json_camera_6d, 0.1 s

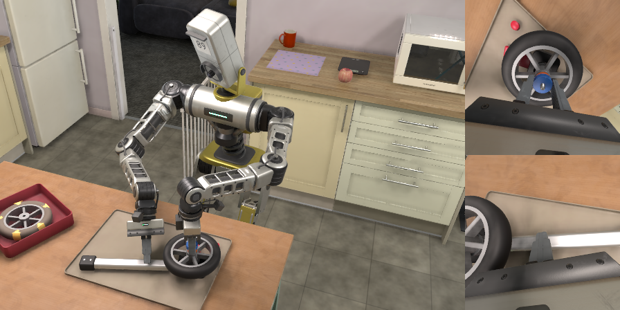R -263 321 1413, 6 99 -10, -99 4 -13, 0. L -123 270 1379, -4 83 56, 13 56 -82, 34. Base. Camera 1118, 4 -82 -56
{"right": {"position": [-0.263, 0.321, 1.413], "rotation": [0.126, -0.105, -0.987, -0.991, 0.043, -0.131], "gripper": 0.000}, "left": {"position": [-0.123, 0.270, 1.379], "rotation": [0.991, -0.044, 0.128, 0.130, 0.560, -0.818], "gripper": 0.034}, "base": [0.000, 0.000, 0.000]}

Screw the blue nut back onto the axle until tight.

{"right": {"position": [-0.263, 0.329, 1.419], "rotation": [0.125, -0.084, -0.989, -0.991, 0.044, -0.129], "gripper": 0.000}, "left": {"position": [-0.122, 0.272, 1.379], "rotation": [0.974, 0.157, -0.166, -0.225, 0.540, -0.811], "gripper": 0.000}, "base": [0.000, 0.000, 0.000]}
